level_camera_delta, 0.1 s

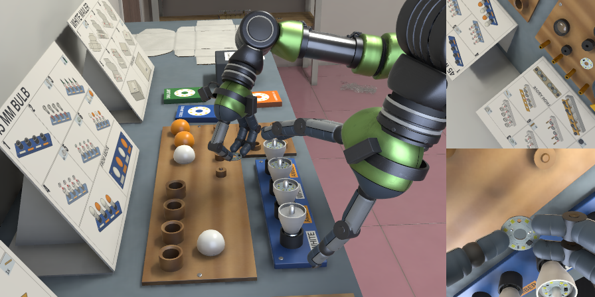R 8 510 946, -2 100 -2, 59 3 81, 18, tips 0 -18 129, 12 17 130, -12 17 130. L 77 333 534, -63 65 43, 25 69 -68, 126, tips 0 75 145, 12 -74 147, -12 -74 147. Base. Camera 581, -1 46 89, 100 2 0

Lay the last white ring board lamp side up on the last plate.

R527478447500494500497t500502499i500498499m500498499 L500500500 B500500500
